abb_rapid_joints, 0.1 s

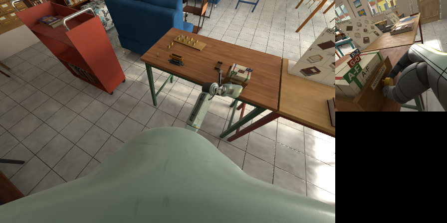R joints 29 20 100 -44 -68 104, 623 -447 47, 70 -44 -56, -48 -87 9, 8, tips 19 37 148, 21 75 150, 8 53 77, -13 50 69. Torso joints 468. Base. Camera 96 0 631, 49 0 -87, 0 -100 0
MoveAbsJ [28.6,20.1,99.6,-43.8,-68.0,104.3], vmax, fine, tool0;
g_MoveTo 7.7;
Set_thumb [19.2,37.3,148.3];
Set_index [21.2,75.2,149.7];
Set_middle [8.1,52.9,77.2];
Set_ring [-13.3,50.2,68.8];
Set_torso [468.2];
Set_base [0.0,0.0,0.0];

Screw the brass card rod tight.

MoveAbsJ [32.8,22.4,102.4,-27.5,-76.1,105.4], vmax, fine, tool0;
g_MoveTo 0.0;
Set_thumb [21.1,55.7,143.2];
Set_index [23.9,58.8,144.1];
Set_middle [8.0,53.6,76.4];
Set_ring [-13.3,50.8,67.6];
Set_base [-0.3,0.0,0.0];
